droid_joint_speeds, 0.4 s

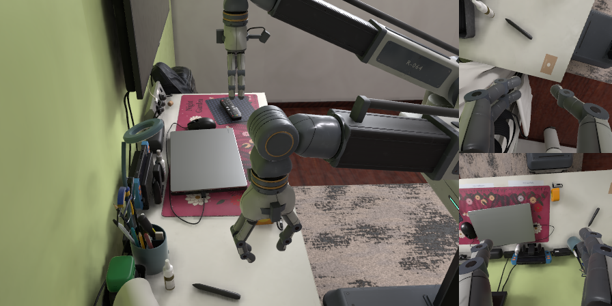R joints 1 113 230 0 -113 -91, 647 -176 392, 0 0 -100, 0 100 0, 126, tips 0 -75 146, 12 74 147, -12 74 147. L joints 11 103 172 0 -103 1, 616 279 266, -1 0 -100, -98 -21 1, 44, tips 0 32 145, 12 -30 147, -12 -30 147. Torso joints 615. Camera 705 791 820, -4 -83 -56, -100 4 0

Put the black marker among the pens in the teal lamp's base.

[0.00, 0.00, 0.000, 0.00, 0.00, 0.00, 0.00, 0.000, 0.000, 0.000, 0.000, 0.000, 0.000, 0.000, 0.000, 0.000, -0.08, -0.12, 0.004, -0.01, 0.12, -0.65, 0.65, 0.000, 0.000, 0.000, 0.000, 0.000, 0.000, 0.000, 0.000, 0.000, 0.000]
